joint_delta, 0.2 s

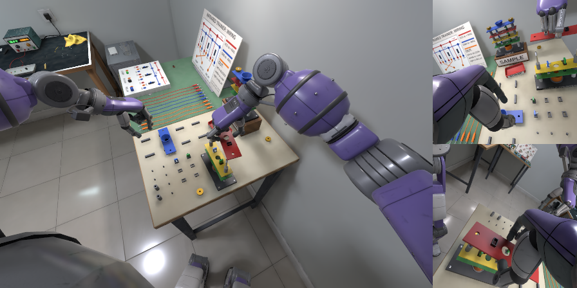R joints 70 11 -62 79 89 -87 -64, 400 74 195, 0 0 -100, -54 84 0, 24, tips 16 20 107, 17 73 108, 6 45 63, -10 42 56. L joints 74 94 -84 117 97 -33 -8, 358 332 201, -7 -16 -98, -91 42 -1, 14, tips 15 -26 124, 15 -68 126, 6 -43 74, -10 -40 66. Torso joints 523. Base. Camera 93 20 605, 56 16 -82, 27 -96 0

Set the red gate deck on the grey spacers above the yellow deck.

R507449481445508477436485t500504499i501495499m500500500r500499500 L500500500501500500501499t500500500i500501500m500500500r500500500 B500500500
